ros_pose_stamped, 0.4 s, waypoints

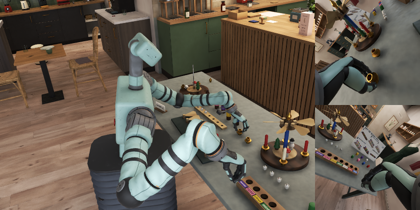R 320 -546 311, 0 1 -100, 100 -8 0, 0, tips 12 36 104, 18 44 105, 3 41 105. L 585 125 29, 0 0 -100, -77 63 0, 25, tips 13 -21 104, 18 -58 105, 3 -59 105. Base. Camera 86 -1211 928, 4 89 -45, 99 -9 -10
right_pose: {position: {x: 0.3203, y: -0.5456, z: 0.3109}, orientation: {x: -0.736, y: -0.677, z: -0.002, w: 0.002}}
right_gripper: {position: 0.0000}
right_thumb: {thumb_x: 0.0125, thumb_y: 0.0362, thumb_z: 0.1041}
right_index: {index_x: 0.0179, index_y: 0.0443, index_z: 0.1050}
right_middle: {middle_x: 0.0032, middle_y: 0.0413, middle_z: 0.1052}
left_pose: {position: {x: 0.5853, y: 0.1248, z: 0.0291}, orientation: {x: -0.429, y: 0.903, z: -0.001, w: 0.002}}
left_gripper: {position: 0.0250}
left_thumb: {thumb_x: 0.0128, thumb_y: -0.0209, thumb_z: 0.1042}
left_index: {index_x: 0.0177, index_y: -0.0579, index_z: 0.1052}
left_middle: {middle_x: 0.0033, middle_y: -0.0591, middle_z: 0.1051}
base: {forward: 0.0000, left: 0.0000, turn_left: 0.000}

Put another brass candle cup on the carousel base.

right_pose: {position: {x: 0.3202, y: -0.5454, z: 0.3110}, orientation: {x: -0.736, y: -0.677, z: -0.001, w: 0.002}}
right_thumb: {thumb_x: 0.0127, thumb_y: 0.0399, thumb_z: 0.1028}
right_index: {index_x: 0.0176, index_y: 0.0419, index_z: 0.1041}
right_middle: {middle_x: 0.0034, middle_y: 0.0400, middle_z: 0.1045}
left_pose: {position: {x: 0.5854, y: 0.1249, z: 0.0295}, orientation: {x: -0.429, y: 0.903, z: -0.001, w: 0.002}}
left_gripper: {position: 0.0163}
left_thumb: {thumb_x: 0.0128, thumb_y: -0.0250, thumb_z: 0.1042}
left_index: {index_x: 0.0177, index_y: -0.0521, index_z: 0.1053}
left_middle: {middle_x: 0.0034, middle_y: -0.0529, middle_z: 0.1052}
base: {forward: 0.0000, left: 0.0001, turn_left: 0.000}
